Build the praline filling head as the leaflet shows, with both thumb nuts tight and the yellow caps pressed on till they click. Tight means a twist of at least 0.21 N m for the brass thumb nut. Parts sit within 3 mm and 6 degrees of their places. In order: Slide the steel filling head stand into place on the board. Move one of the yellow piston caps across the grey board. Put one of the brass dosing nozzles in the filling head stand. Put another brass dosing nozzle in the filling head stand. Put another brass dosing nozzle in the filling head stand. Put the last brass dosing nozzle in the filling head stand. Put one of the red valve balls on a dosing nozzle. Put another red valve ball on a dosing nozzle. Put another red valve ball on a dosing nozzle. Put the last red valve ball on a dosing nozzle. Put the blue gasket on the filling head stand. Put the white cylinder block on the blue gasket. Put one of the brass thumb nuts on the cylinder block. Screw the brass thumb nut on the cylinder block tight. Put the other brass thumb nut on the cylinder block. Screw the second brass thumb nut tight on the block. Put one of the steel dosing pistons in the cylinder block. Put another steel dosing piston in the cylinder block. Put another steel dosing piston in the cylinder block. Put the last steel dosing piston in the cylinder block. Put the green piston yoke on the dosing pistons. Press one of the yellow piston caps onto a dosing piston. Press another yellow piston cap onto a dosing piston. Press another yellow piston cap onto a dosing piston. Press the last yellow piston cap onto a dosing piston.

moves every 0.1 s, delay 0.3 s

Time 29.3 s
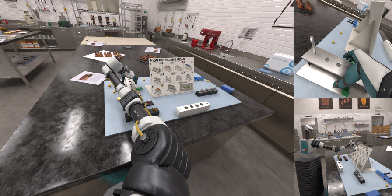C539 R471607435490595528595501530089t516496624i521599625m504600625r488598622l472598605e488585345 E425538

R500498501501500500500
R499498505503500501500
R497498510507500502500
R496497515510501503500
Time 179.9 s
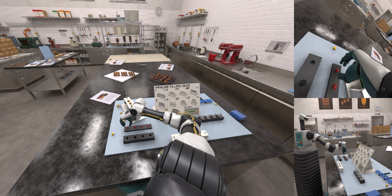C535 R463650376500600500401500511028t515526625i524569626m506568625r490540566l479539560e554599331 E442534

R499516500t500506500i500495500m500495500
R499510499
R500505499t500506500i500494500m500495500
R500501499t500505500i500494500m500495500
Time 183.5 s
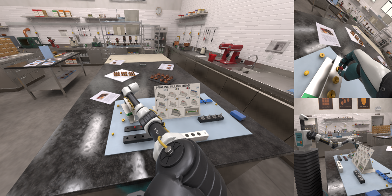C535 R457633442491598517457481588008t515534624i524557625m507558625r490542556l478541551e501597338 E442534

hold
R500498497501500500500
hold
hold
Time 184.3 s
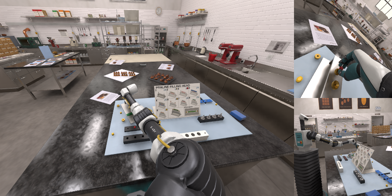C535 R457636445492598519461480590008t515534624i524557625m507558625r490542556l478541551e498595338 E442534

R501502497
R501501497
R501501498
Rt501509498i499494498m499495498r500501500l500501500
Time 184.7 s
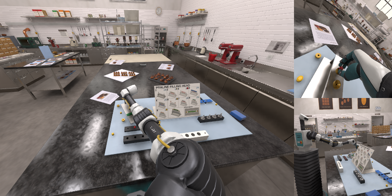C535 R456638444492598519461480590008t515534624i524557625m507558625r490542556l478541551e498595338 E442534

hold
hold
Rt501505499i499498499m500498499
Rt500499500i500501500m501500500r500499500l500499500
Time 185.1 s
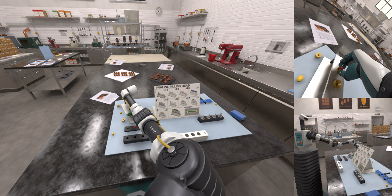C535 R456638445492598519461479590008t515535624i524557625m506558625r490542556l478542551e497595338 E442534

R501502497t500497500i500503500m501502500
R501500497t500499500i500501500m500500499
R501492497t500497500i500502500m500502500
R502482496499501500500t500494500i500504500m500503500
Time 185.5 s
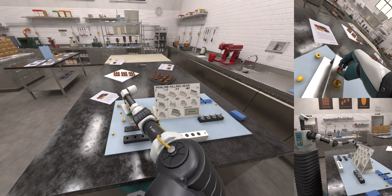C535 R456638445492598519461479590008t515535625i524557625m506559625r490542556l478542551e497595338 E442534

R503469490499502500500t500490500i500510500m500509500r500498502l501500501
R506463481499504499500t500493500i499508500m500507500r500499506l501498505
R509465470498506499500m500504500l501499504
R512472462497508499500r500500504
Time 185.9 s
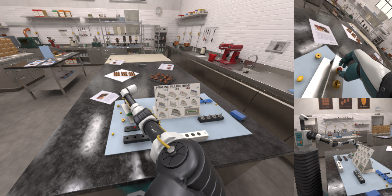C535 R457635444492598518462480590017t515530624i525562625m506563625r490541556l478541551e500596338 E442534

R513480456496509499500r500500502l500500502
R515485451495511499500r500500502
R515491448495512499500r500500502l500500502
R516494447495512499500t500501500r500500502
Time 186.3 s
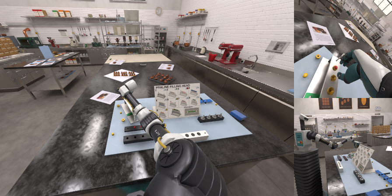C535 R460623432495598516470483594029t515525624i524568625m506568625r490540562l478540555e512605335 E442534

R516499447494512499500r500500502l500500502
R516502448494512499500
R516508448494512499500r500500501
R515514451494511499500l501499501
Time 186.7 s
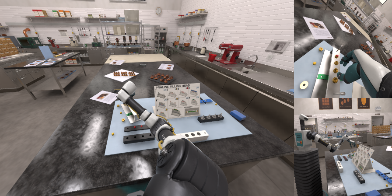C535 R466620412498599512485488598028t515525624i524568625m506568625r490540565l478540558e525610332 E442534

R514523454495510500500
R512531459495509500500
R510538467496508500500
R506541477497506500500
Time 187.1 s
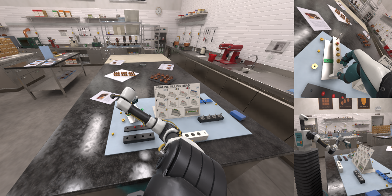C535 R473624392500600505501495600028t515526624i524568625m506568625r490540566l479539559e535615326 E442534

R503538486
R502533492499502499500
R501525495
R500518497
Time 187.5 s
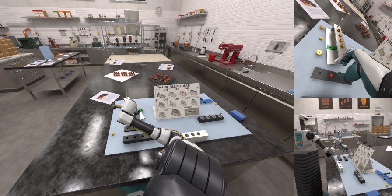C535 R476639381499600501511499599028t515526624i524568625m506568625r490540566l479539560e539623316 E442534

R499510498
hold
hold
hold
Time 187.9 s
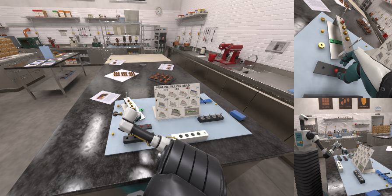C535 R477649379500600501512499599028t515526624i524568625m506568625r490540566l479539560e538626311 E442534

R499507500
R499516500
R500520499499500500500
R500516499t500505500i500495500m500495500
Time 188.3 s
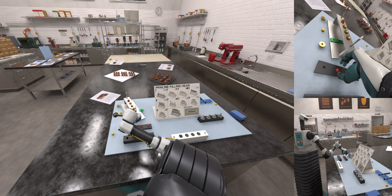C535 R477651379500600501512499599028t515526624i524568625m506568625r490540566l479539560e538627311 E442534

R499509499
R499504499i500495500m500495500
R499500499t500504500i500495500m500495500
R500500499i500495500m500495500
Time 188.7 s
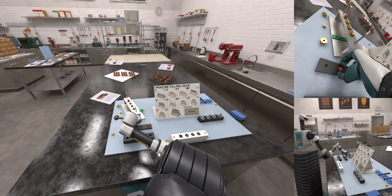C535 R477658379500600499512501599023t515528624i524566626m506566625r490540566l479539560e538628309 E442534

Rt500504500i500494500m500495500
R500500499500500500500t500499500i500494500m500495500
Ri500494500m500499500
Ri500493500
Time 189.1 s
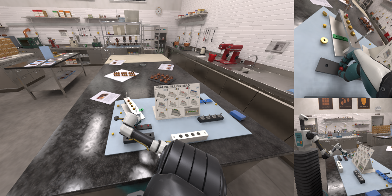C535 R477658379500600500512500599012t516532625i524559626m506559626r490540566l479539560e537628308 E442534

Rt500504499i500498499m500498499
Rt500510498i499498498m500495498r500500498l500501498
Rt501512497i499498498r500500497l501500497
Rt501510497r500500497l501500497
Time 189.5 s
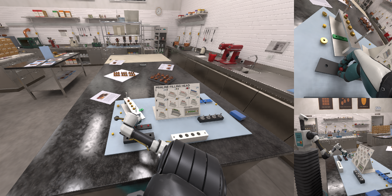C535 R477658379500600500512500599010t515531624i524554627m506558626r490540566l479539560e538628308 E442534

R499500499i499496498m499495498r500500497l501500497
R499495499r500500497
R499486499r500500497l500500498
R499472501t500508498i499496499r500500497l500500498
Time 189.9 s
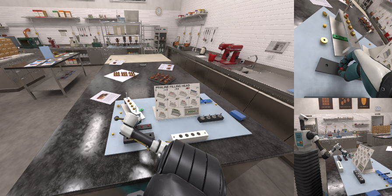C535 R477658379500600500512500599008t516533624i524555625m507557625r490540562l479539556e538629308 E442534

R499459503501499500500
R498450506501498500500r500501498l500501498
R496445511501497500500
R493445518502495500500
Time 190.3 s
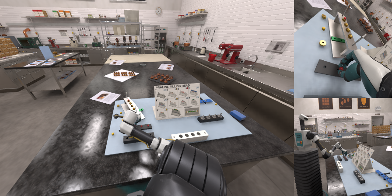C535 R477649380500600500512500599008t516533624i524554625m506557625r490540559l479539553e538625312 E442534

R491448527503492500500t500509498i499497499r499501499l500501499
R489457536504490500500
R488466544505488500500
R486479549506486500500r500501499l500501499
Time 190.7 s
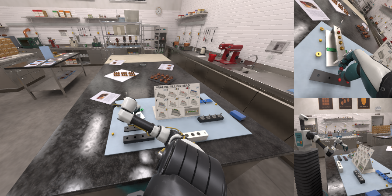C535 R475631385500600503506497600008t516533624i524554625m506557625r490541558l479540552e538618322 E442534

R485489554506485501500
R484498555507485501500
R484505555507485502500m500494498r500501499
R486513551507486502500
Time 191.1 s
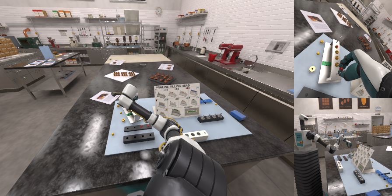C535 R470619404499600509489491599008t516533624i524555625m506557625r490542557l478542551e533610331 E442534

R488520546506487502500
R490526535505490502500
R493528523504493501500
R496526511503496501500
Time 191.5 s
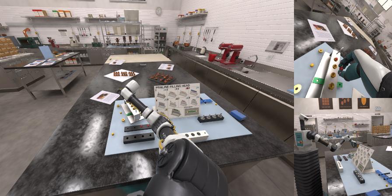C535 R464623428494599516468483593008t516533624i524555625m506557626r490543556l478542551e519606335 E442534

R499521504
R500514499
hold
R500500498501500500500
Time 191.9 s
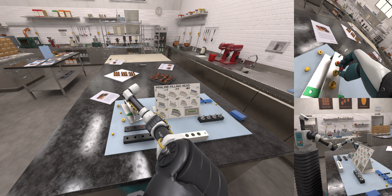C535 R462634435492598518461480590008t516533624i524555625m506557626r490543556l478542551e514606335 E442534

hold
hold
hold
hold
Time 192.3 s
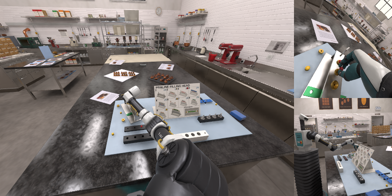C535 R462635435491598519461479590008t516533624i524555625m506557626r490543556l478542551e514607334 E442534

R501498498
R502497497
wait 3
R499501498
R499504498
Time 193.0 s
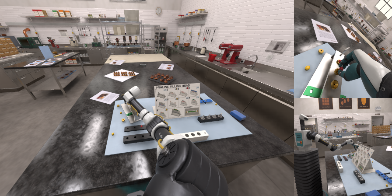C535 R462635435492598519461479590008t516533624i524555625m506557626r490543556l478542551e515607334 E442534

R499505498
R500504498
R500503498
R500502498
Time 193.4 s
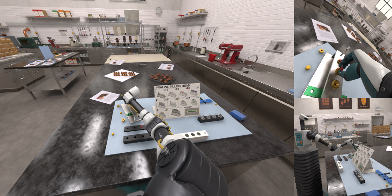C535 R462637435492598519461479590008t516533624i524555625m506557626r490543556l478542551e514607334 E442534

Rt499508497m500494496
hold
hold
hold
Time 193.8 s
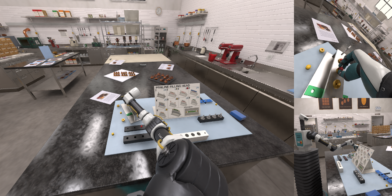C535 R462638435492598519461479590007t516533624i524555625m506557626r490543556l478542551e514607334 E442534

hold
R501500499t500504499i500499500m500497499
Rt501500500i500501500m500499500
Rt500498500i500502500m500502500
R501499498t500499500i500501500m500500499
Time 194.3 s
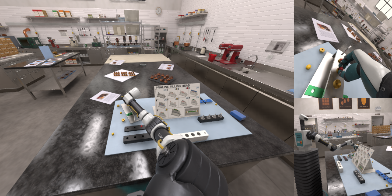C535 R462639435492598519461479590008t515533624i524554625m506557625r490543556l478542551e514608334 E442534

R503491498500501500500t499497500i500502500m500502500
R508482498499502499500t499495500i500504500m500504500
R521476496497506498500t499491500i500512500m500510500r500500503l500498504
R536477492494511497500t500496500i500510500r500499503l500499503
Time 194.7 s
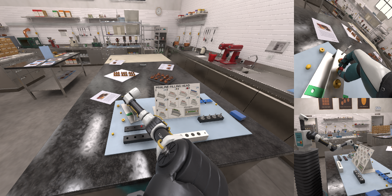C535 R462639435492598519461479590011t516532624i524556626m507558625r490543556l478542551e514608334 E442534

R547479486493515495500m500505500r500498507l501498505
R551479482493517494500r500499504l500500503
R548481476494518493500r500500504l500500503
R543482471495519493500r500500502l500500502
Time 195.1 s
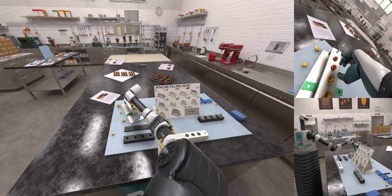C535 R472631433496599514471485595028t515525624i524567626m507568625r490542559l478541554e525605336 E442534

R535486462496519493500r500500502
R527491455496519494500r500500502l501500501
R514504449496516496500l501500501
R504515446496512498500r500499501
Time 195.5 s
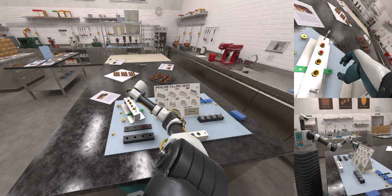C535 R491625423508599507495494600028t515525624i524568626m507568625r490541564l478540558e543598336 E442534

R496525446496508501500r500499501l500499501
R492529449495505503500
R490533450494503505500
R490534452494502507500
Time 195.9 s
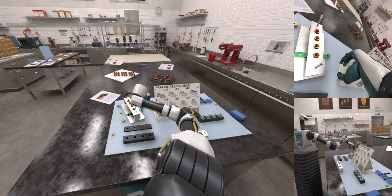C535 R496628403513599501514497599028t515525624i524568626m507568625r490540566l479540559e556591335 E442534

R491534456495501508500
R491531463496499508500
R493523481500497506500
R495513500505496503500
